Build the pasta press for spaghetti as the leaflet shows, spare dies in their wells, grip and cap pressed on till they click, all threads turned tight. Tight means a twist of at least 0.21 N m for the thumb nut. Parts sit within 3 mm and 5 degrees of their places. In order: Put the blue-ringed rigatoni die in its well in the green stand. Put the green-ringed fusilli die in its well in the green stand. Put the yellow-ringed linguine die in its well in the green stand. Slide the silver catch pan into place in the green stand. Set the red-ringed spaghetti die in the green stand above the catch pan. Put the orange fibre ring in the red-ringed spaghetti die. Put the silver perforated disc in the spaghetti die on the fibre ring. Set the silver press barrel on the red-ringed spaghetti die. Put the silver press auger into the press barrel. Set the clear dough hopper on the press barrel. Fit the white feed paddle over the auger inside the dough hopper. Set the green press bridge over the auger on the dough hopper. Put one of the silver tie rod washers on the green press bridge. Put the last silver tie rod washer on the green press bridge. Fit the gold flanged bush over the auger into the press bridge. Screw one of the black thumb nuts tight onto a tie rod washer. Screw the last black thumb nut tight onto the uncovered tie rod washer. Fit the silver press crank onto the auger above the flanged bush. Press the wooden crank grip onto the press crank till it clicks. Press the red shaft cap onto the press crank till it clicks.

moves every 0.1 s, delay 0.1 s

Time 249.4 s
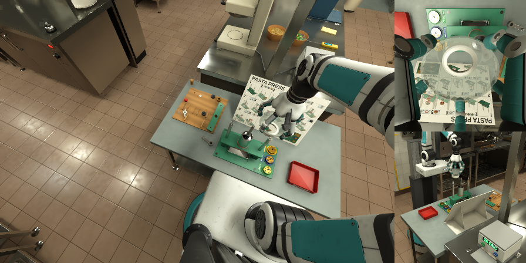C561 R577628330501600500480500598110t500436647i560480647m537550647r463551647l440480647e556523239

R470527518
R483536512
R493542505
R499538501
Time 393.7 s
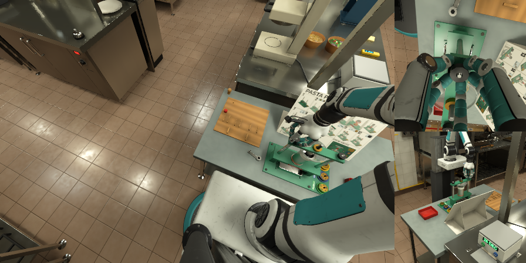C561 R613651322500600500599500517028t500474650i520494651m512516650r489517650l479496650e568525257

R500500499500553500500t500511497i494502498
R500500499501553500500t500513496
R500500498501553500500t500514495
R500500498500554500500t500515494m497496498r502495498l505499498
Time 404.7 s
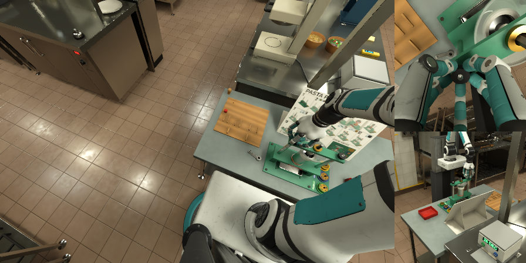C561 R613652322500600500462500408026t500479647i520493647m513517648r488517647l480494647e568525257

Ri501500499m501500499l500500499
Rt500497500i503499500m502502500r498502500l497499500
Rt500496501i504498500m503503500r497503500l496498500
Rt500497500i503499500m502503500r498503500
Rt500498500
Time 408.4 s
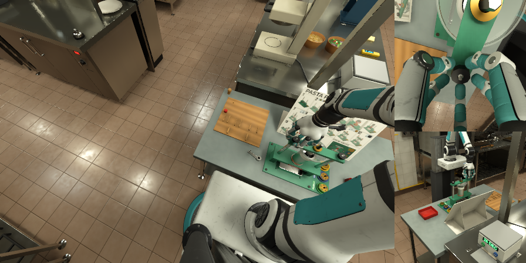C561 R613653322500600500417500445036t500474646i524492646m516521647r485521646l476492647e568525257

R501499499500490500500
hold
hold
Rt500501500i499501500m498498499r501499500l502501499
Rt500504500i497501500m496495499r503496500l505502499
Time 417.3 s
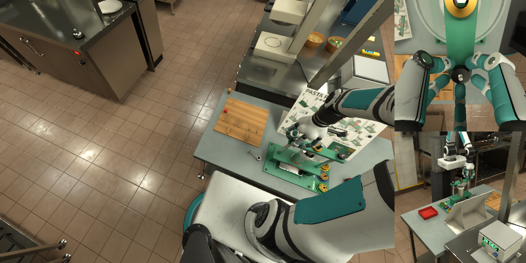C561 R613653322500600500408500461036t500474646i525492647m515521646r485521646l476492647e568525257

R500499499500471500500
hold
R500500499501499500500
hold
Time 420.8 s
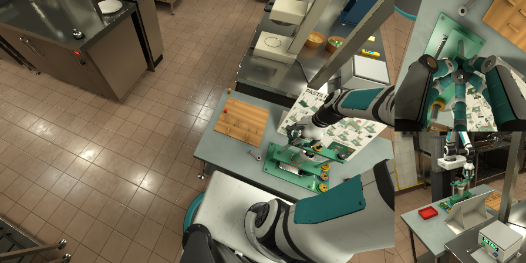C561 R613653322500600499580500560024t500480646i519494646m512516646r488516646l481494646e568525258

R500499500500553500500
R500499500500552500500
R500499499500552500500
R500499499500553500500
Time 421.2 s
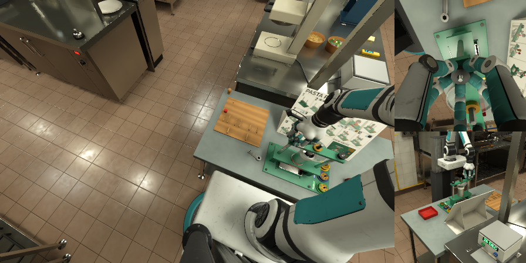C561 R613653322500600500599500486024t500480646i519494646m512517646r488516646l481494647e568525258

R500499499500553500500
R500499499501553500500
R500499499500553499500
R501499499500552500500
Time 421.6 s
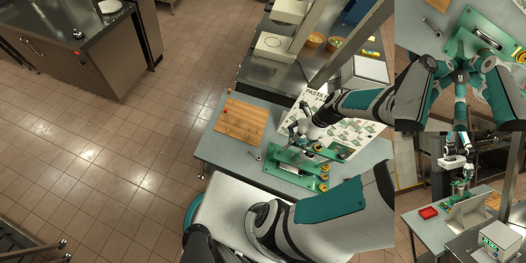C561 R613653322500600500552500414024t500480646i519494646m512517646r488516646l481494646e568525258

R501499499500552500500
R500499499500553500500
R500499499500548500500
R500499499500529500500
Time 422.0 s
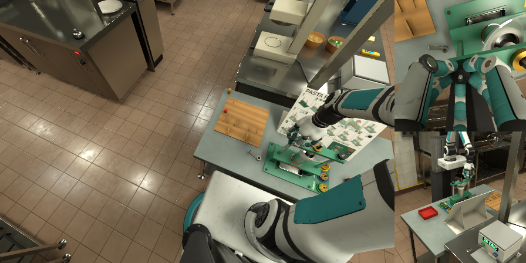C561 R613653322500600500486500401024t500480646i519494646m512517646r488516646l481494646e569525258

hold
Rt500509496i488505494m492490494r505489495l514502493
Rt500507496i490504495m493492495r504491496l512502494
Rt500505497i493503497m495494497r503494497l509501496
Rt500502499i498501499m498498499r501498499l503500499
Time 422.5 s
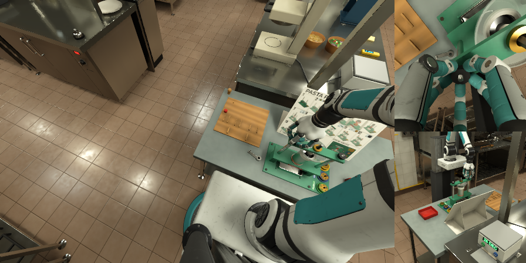C561 R613653322500600500462500408027t500479647i521494647m513518647r488517647l480494647e569525258

Rt500500501i500500499m500500499r500500499l499500500
Rt500499500m500500499
Ri500500499m500500499r500500499
Rt500499500i501500500m500501500r499501500l499500500
Rt500497500i503499500m502503500r498503500l497499500
Rt500496500i503499500m502503500r498503500l496498500
Rr499502500
Rm501501500r499501500
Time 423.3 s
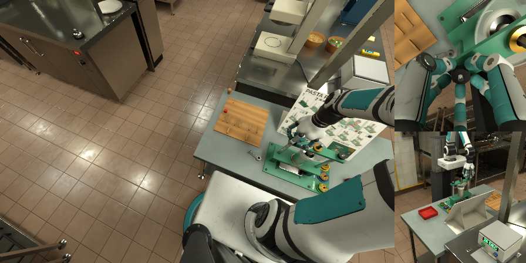C561 R613653322500600500462500408034t500475647i524493646m515521646r486520646l477493647e569525258

R501499499500495500500
R501499499500477500500
R500499499500458500500
R500499499500449500500
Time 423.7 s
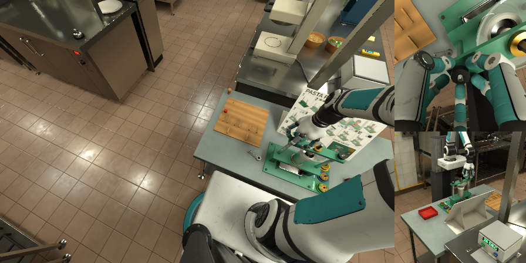C561 R613653322500600500476500403036t500474647i525492647m515521646r485521646l475492647e569525258

R500499499500447500500
R500499499501447500500
R500499498501448500500
R501500498500448500500
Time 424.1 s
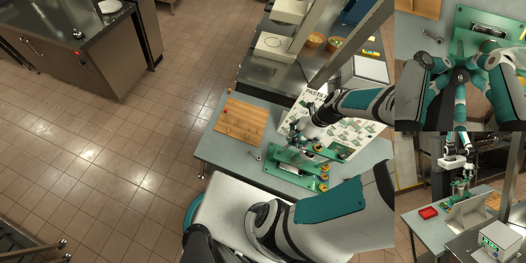C561 R613653322500600500550500414036t500474647i525492647m515521646r485521646l475492647e568525257

R501500499500447500500
R500499499500447500500
R500499499500448500500
R500499499500448500500
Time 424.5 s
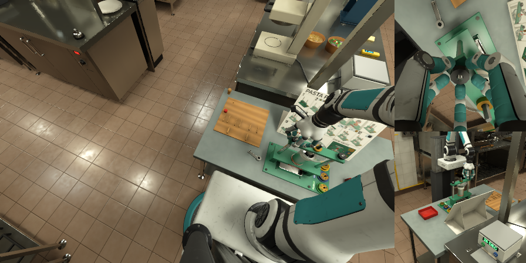C561 R613653322500600500599500483036t500474647i525492647m515521646r485521646l475492647e568525257

R500500499500448500500
R500499499500447500500
R500499499500447500500
R501499499500448500500
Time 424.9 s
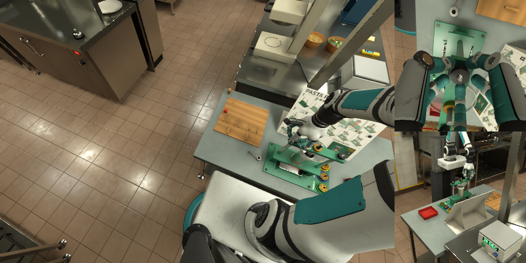C561 R613653322500600500582500558036t500474647i525492647m515521646r485521646l475492647e568525257

R501500499500448500500
R500500499500447500500
R500499499500447500500
R500499499500448500500
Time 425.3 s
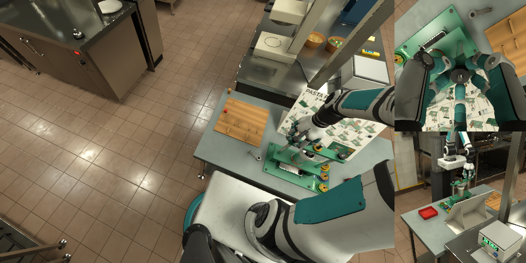C561 R613653322500600500527500596036t500474647i525492647m515521646r485521646l475492647e568525257

R500499499500448500500
R500499498500447500500
R500499499500447500500
R501500499500448500500
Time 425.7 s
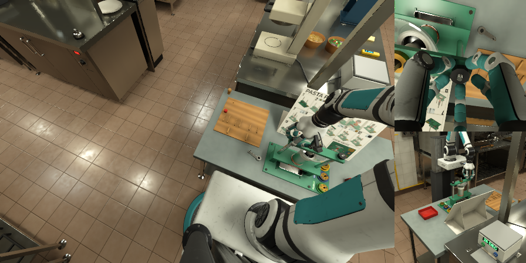C561 R613653322500600500443500582036t500474647i525492647m515521646r485521646l475492647e568525257

R501500499500448500500
R500499499500447500500
R500499499501447500500
R500499499501448500500
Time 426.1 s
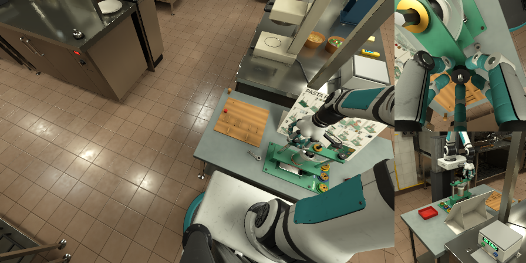C561 R613653322500600500402500518036t500474647i525492647m515521646r485521646l475492647e569525258

R500499498500448500500
R500499498500447499500
R500500499500452500500
R500500499500471500500
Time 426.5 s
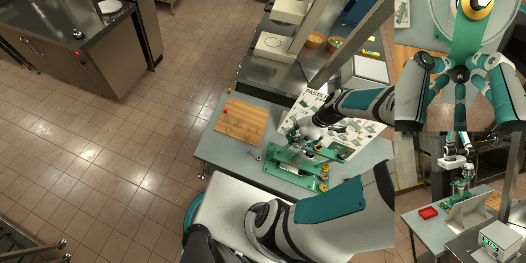C561 R613653322500600500412500452036t500474647i525492647m515521646r485521646l475492647e568525257

hold
hold
Rr499501501l501500500
Rt500504500i496501500m498497500r502498501l504501500
Rt500505500i495501500r502497500l505502499
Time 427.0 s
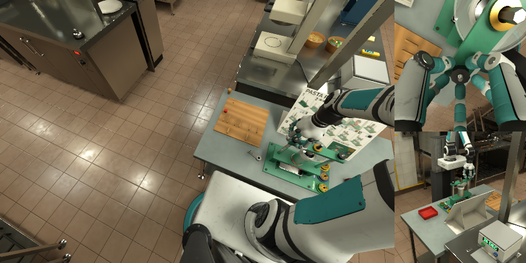C561 R613653322500600500427500432036t500474647i525492647m515521646r485521646l476492647e568525257

Rt500505500m497496500r503496500l506502500
Rt500505500i495502500m497496500r503495500l505502500
Rt500501500i499500500m497496500r503496500l501500500
Rt500502499i498501499m499499499r501499499l503501499
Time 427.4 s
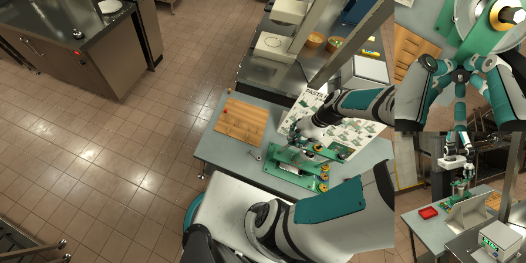C561 R613653322500600500427500432028t500479647i521493647m513518647r487518647l480494647e568525257

Rt500506497i492502496m496494496r504494496l508502496
Rt500510495i487504493m493490493r507490493l514504493
Rt500512494i484505491m491487492r509487492l517505491
hold
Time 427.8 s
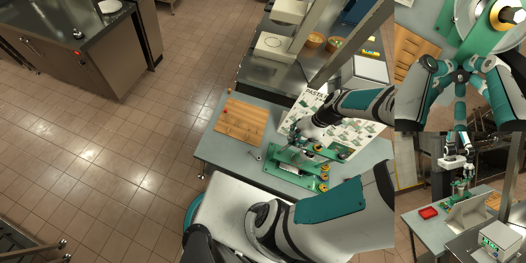C561 R613653322500600500427500432025t500480647i520493646m512517646r488516646l481494647e568525257

R500499499500513500500
R500498499500534500500
R500498499500548500500
R500499499500552500500
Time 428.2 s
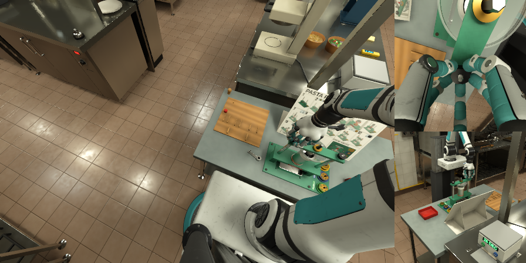C561 R613653322500600500405500467024t500480646i519494646m512516646r488516646l481494647e568525257

R500499499500553500500
R500498499500553500500
R500499499500552500500
R500499499501552500500
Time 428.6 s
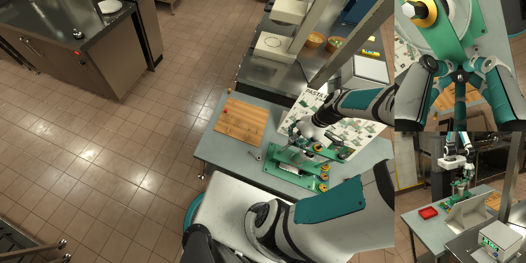C561 R613653322500600500406500535024t500480646i519493646m512516646r488516646l481494647e568525258

R500498499501552500500
R500499499500552500500
R500499499500553500500
R500499499500553500500
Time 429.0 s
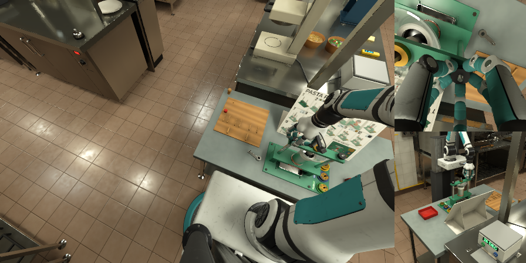C561 R613653322500600500457500590024t500480646i519493646m512516646r488516646l481494647e568525258

R500499499500552500500
R500498499500552500500
R500498499501552500500
R500499499501553500500
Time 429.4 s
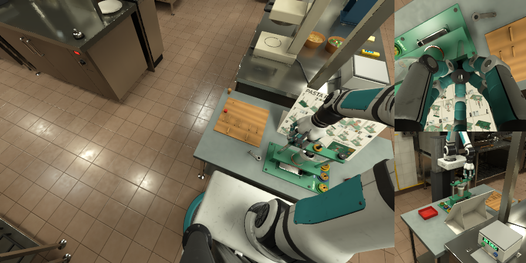C561 R613653322500600500533500595024t500480646i519493646m512516646r489516646l481494647e568525258

R500499499500553501500
R500499499500552501500i486506492m490490492l516503491
R500499500500552500500
R500499500500553499500i487509492m487491492r505486492l517500491
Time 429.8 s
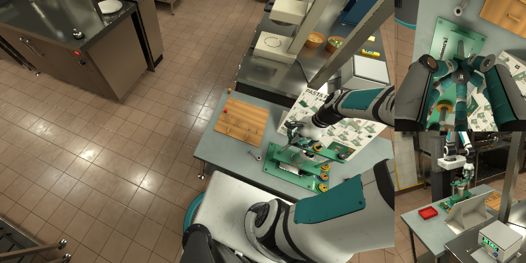C561 R613653322500600500589500545025t500480646i518490646m515515646r491518646l481497647e569525258

R500499499501553500500i488512492m486493493r503484492l518497491
R500498499501553500500i489514493r500483493l519494492
R500498499500540500500i490514493m485495494l519493492
R500499500500519500500i490515493r499483493l518492492
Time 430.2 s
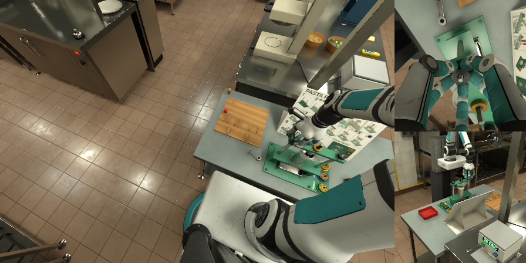C561 R613653322500600500595500468024t500480646i517489646m515513645r493518646l481499646e569525258

Ri491516493m483495494r498482493l518491492
hold
Ri490514493m485495493r500483493l518494492
Rt500505498i495505497m494497497r501493497l508499497
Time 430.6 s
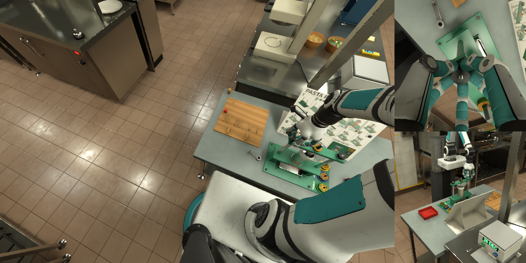C561 R613653322500600500593500464024t500481646i517491646m515514646r492518646l481497646e569525258

R501499499t500499500i500499500m501500500r501500500l500501500
Rr500501500
Ri501500500m500501500r499500500l500499500
Rt500500499m500502500r499500500l500499500
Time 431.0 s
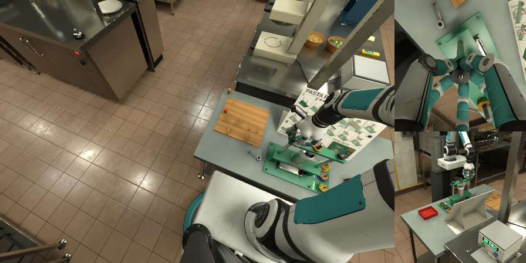C561 R613653322500600500593500464027t500478647i518488646m517514646r492520646l479498647e569525258

Rt500499499i502500499r498501499l499499499
Rt500495500i506500500m502505500r495504500l495497499
R500499499t500494500i507501500m501506500r494503500l493494499
Ri506502501m500506500r494502501l495494500
Rt500498500l498496501
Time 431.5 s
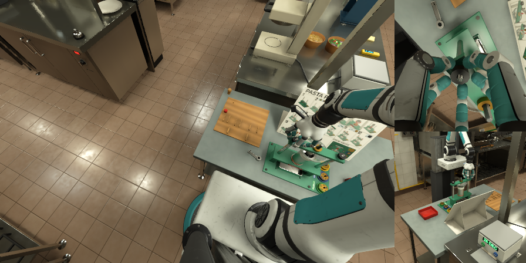C561 R613653322500600500593500463036t500473646i524489646m517519646r487523646l474494646e569525258

R500494499
R500485499i501501500r499500500
R498482499500496500500m499501501
R495485498500490500500
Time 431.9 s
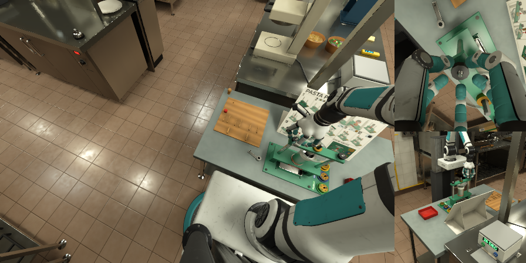C561 R613649322500600500593500464039t500472647i526491646m517522646r485523646l473492647e567525256

R493490498500486500500
R492492499500483500500
R491493499500481500500
R491493498500481500500
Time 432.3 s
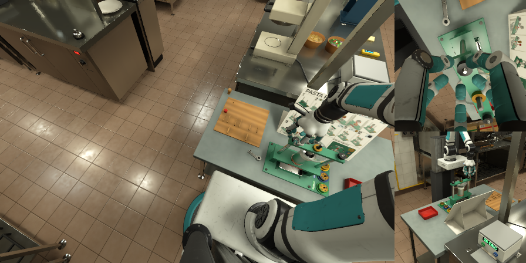C561 R609645322500600500599500489039t500472647i526491646m516522647r484523646l473492647e564524252

R491495498500481500500
R491496498500481500500
R492497499500481501500
R492498499500481501500
